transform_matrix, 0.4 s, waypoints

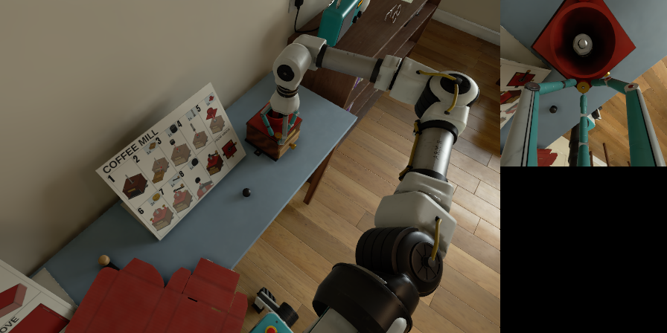R 489 -438 123, 0 0 -100, -93 -37 0, 34, tips 0 -24 199, 20 12 199, -20 11 199. Base. Camera 129 77 919, 36 -38 -85, -70 -72 3
matrix: 0.372 -0.928 -0.001 0.489 -0.928 -0.372 0.004 -0.438 -0.003 -0.001 -1.000 0.123; gripper: 0.034; thumb: 0.000 -0.024 0.199; index: 0.020 0.012 0.199; middle: -0.020 0.011 0.199
base: 0.000 0.000 0.000

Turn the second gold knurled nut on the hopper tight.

matrix: 0.520 -0.854 -0.001 0.487 -0.854 -0.520 0.004 -0.464 -0.004 -0.002 -1.000 0.124; middle: -0.020 0.011 0.200
